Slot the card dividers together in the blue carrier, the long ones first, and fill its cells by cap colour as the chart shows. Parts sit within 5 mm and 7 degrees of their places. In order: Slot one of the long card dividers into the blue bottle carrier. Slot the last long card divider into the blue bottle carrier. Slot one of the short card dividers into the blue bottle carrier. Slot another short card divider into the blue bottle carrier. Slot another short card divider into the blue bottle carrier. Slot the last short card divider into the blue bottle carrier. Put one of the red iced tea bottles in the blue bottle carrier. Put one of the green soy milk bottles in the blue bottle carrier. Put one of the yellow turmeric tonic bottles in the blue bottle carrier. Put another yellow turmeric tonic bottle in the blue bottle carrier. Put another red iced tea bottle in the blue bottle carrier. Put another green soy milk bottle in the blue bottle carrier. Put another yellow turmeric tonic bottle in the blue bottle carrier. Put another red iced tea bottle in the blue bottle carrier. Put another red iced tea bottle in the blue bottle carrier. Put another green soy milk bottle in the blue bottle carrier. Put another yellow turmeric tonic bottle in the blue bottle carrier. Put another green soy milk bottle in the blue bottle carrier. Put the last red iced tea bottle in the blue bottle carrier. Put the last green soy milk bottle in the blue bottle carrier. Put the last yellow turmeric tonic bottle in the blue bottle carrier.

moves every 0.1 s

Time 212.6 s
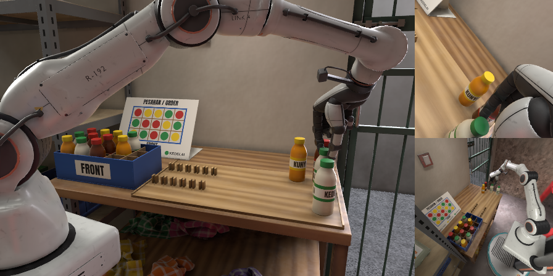C514 R578558445500600500489500599017t521539677i521594678m509561606r486557594l469555585e488481384

Rt500504500i500495500
R499499499t500504500i500495500
Rt500504500i500498500
Rt500503499i500495499
R498499500t501511497i502487496m500500496r500500497l501501497
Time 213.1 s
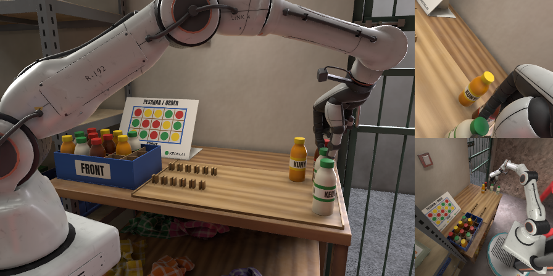C514 R578558445500600500489500599013t521542677i521592679m509561606r486557594l469555585e488481384

Rt501518494i503479493m500499495r500500496l501501496
R498499499t502521494i504478493r500500496
Rt502522493i504478493m500500495r500500496l501501496
Rt502521494m500500495r500500496
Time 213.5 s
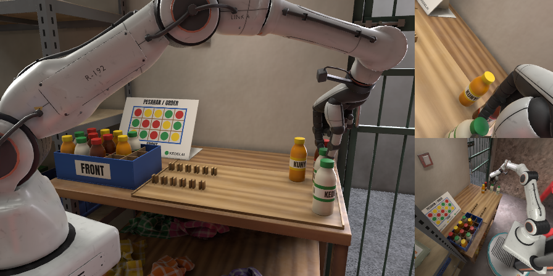C514 R578558445500600500489500599010t521543676i522589678m509561599r486557588l470557579e488481384

R498497500m500500495r500500496l501501497
R495492501m500500496r500501496l500501497
R489486502500499500500m500500496r500501496l500501497
R474483504500498500500m500500496r499501496l500501497
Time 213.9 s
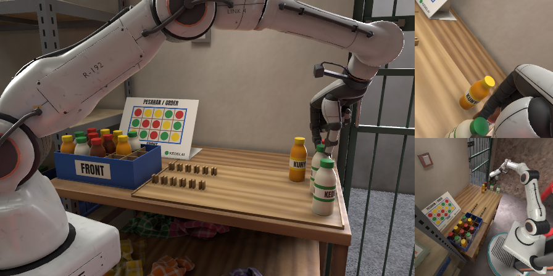C514 R575555445500600500488500599011t521543676i523589678m510561593r486558583l470558575e486479384

R458483507500497500500m500501496r499501496l500501497
R449485509500497500500
R446487510500497500500m500502498r500502498l500501498
R446489510500496500500
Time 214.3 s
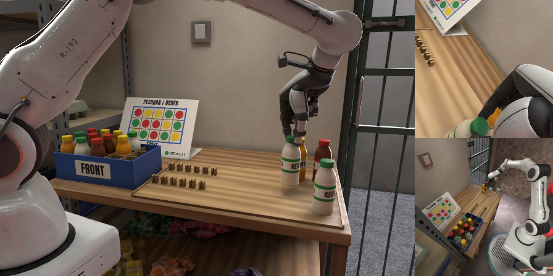C514 R554550449501600500484500599011t521543676i523589678m510563590r486559580l469559572e471463383

R446488510500496501500
R446488509500496501500r499502499
R446488509500496501500
R446488510500496501500
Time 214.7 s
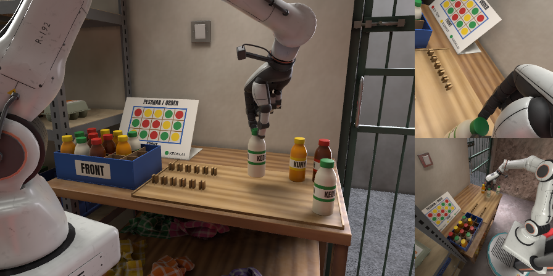C514 R531545454502600500478500598012t521543676i523589678m510563589r485561579l469560572e454452381

R447489509500497501500
R447489509500497502500
R447488510500496501500
R447488510500496501500t503522493
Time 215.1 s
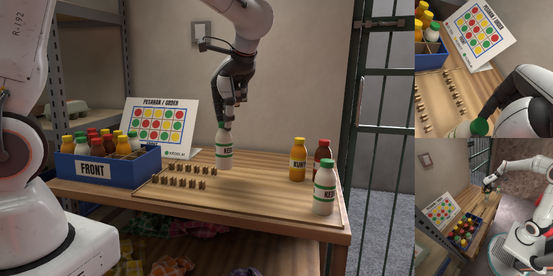C514 R508541459502600500473501596012t521543676i523589678m510563589r485561579l469560572e439446377

R447488509500496501500
R448489509500497502500
R447488510500497501500
R448489509500496501500
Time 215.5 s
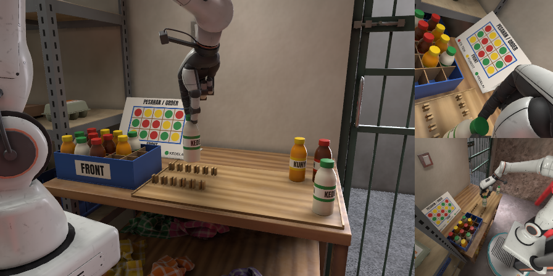C514 R484537463502600500468501595011t522543676i523589678m510563589r485561579l469560572e425443370

R448489509500496501500
R448489509500496501500
R448488510500497501500
R448488510501497502500
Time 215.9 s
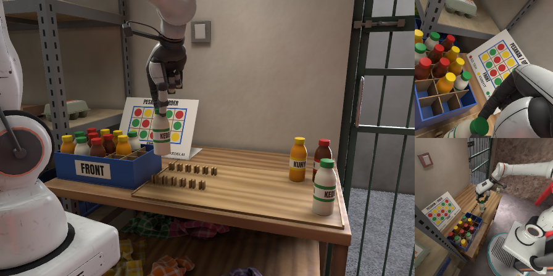C514 R462532468502600499463502593011t522543676i523589678m510563589r485561579l469560572e416442362

R447488510501496502500
R449489509501496501500
R448489509500496501500
R450490509500497501500
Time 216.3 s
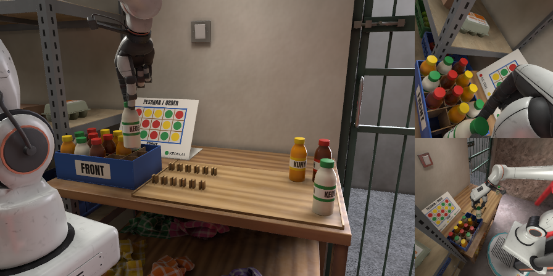C514 R439528472502600499458502591011t522543676i523589678m510563589r485561579l469560572e413443354

R452492509501497501500
R464496507
R478499504501498502500
R490500502
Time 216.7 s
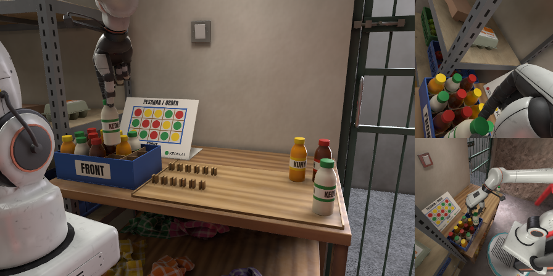C514 R425527475501600500455501589011t522543676i523589678m510563589r485561579l469560572e414443351

hold
hold
hold
hold
